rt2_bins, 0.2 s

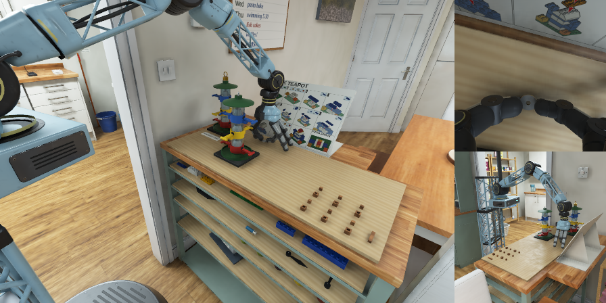R 810 -366 26, 0 -1 -100, -12 -99 1, 14, tips 0 -22 158, 30 112 167, 0 15 160, -30 112 167. Camera -103 -609 471, 79 38 -48, 44 -90 1

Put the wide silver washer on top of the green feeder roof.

0 126 132 151 128 129 146 255 128 128 128 128 124 131 128 128 128 128 124 131
